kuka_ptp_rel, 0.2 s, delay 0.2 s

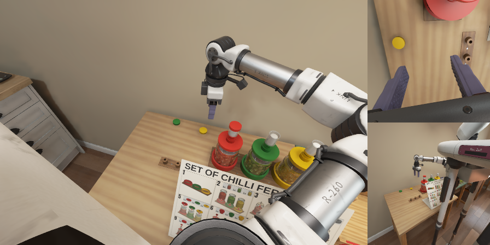R joints 31 106 -84 104 -73 92 -40, 686 185 260, 1 0 -100, -91 -40 0, 60. Torso joints 679. Base. Camera 239 41 670, 59 35 -73, 51 -86 0

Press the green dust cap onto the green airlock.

PTP_REL {A1 -7.09, A2 -3.11, A3 -3.17, A4 -6.50, A5 -3.00, A6 -1.82, A7 -6.40}
